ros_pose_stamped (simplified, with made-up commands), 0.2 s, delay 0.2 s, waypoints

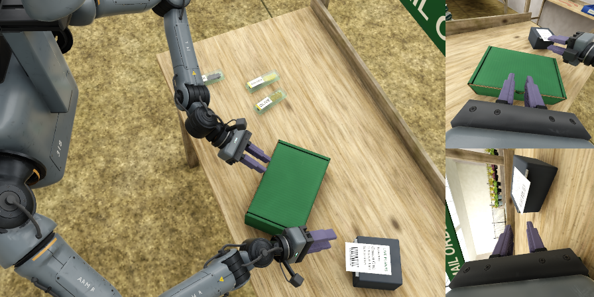R 702 -167 97, 91 26 -32, -23 -31 -92, 30. L 540 39 129, 80 -35 -49, -41 -91 0, 24. Base. Camera 454 -551 1289, -2 48 -88, 100 0 -2
right_pose: {position: {x: 0.7021, y: -0.1666, z: 0.0967}, orientation: {x: -0.701, y: 0.409, z: -0.403, w: 0.422}}
right_gripper: {position: 0.0303}
left_pose: {position: {x: 0.5399, y: 0.0387, z: 0.1289}, orientation: {x: 0.843, y: -0.180, z: 0.497, w: 0.104}}
left_gripper: {position: 0.0238}
base: {forward: 0.0000, left: 0.0000, turn_left: 0.000}

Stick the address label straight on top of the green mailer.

right_pose: {position: {x: 0.7072, y: -0.1866, z: 0.0917}, orientation: {x: -0.623, y: 0.532, z: -0.411, w: 0.401}}
right_gripper: {position: 0.0307}
left_pose: {position: {x: 0.5459, y: 0.0367, z: 0.1309}, orientation: {x: 0.856, y: -0.186, z: 0.471, w: 0.101}}
base: {forward: -0.0002, left: 0.0002, turn_left: 0.000}
